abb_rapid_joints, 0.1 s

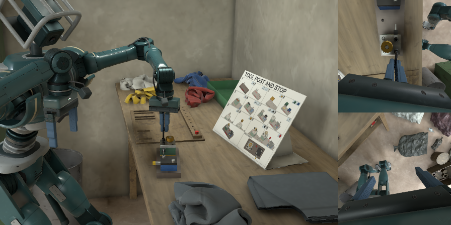R joints 135 81 -102 127 -64 111 -130, 289 -331 1059, 0 0 -100, 0 -100 0, 110. L joints 105 42 -106 106 -81 81 -26, 444 170 908, 0 1 -100, -100 -3 0, 5. Torso joints 330. Base. Camera 857 -1369 1519, -24 92 -32, 97 25 0
T_ROB_R: MoveAbsJ [135.1,81.3,-101.8,127.3,-63.7,111.4,-129.6], vmax, fine, tool0;
T_ROB_R: g_MoveTo 110.0;
T_ROB_L: MoveAbsJ [104.6,41.8,-106.4,105.9,-81.3,81.3,-26.5], vmax, fine, tool0;
T_ROB_L: g_MoveTo 5.1;
Set_torso [330.1];
Set_base [0.0,0.0,0.0];

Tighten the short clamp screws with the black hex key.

T_ROB_L: MoveAbsJ [104.4,41.9,-106.3,105.9,-81.4,80.9,-26.4], vmax, fine, tool0;
T_ROB_L: g_MoveTo 4.7;
Set_base [-0.1,0.0,0.0];
